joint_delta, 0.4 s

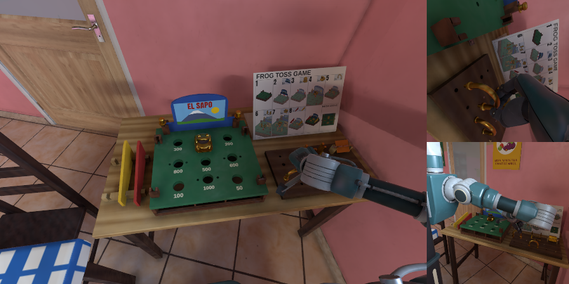R joints 13 78 -42 125 17 -69 39, 428 -376 103, 1 -55 -84, 99 14 -8, 3, tips 15 38 124, 24 56 126, 6 56 125, -10 41 57, -22 41 51. Torso joints 715. Base. Head -8 50. Camera 128 -17 672, 64 -9 -77, -14 -99 0

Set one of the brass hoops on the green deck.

R621365506554532289422497t501512496i498492497m500493497r500502499l501499500 B500500500
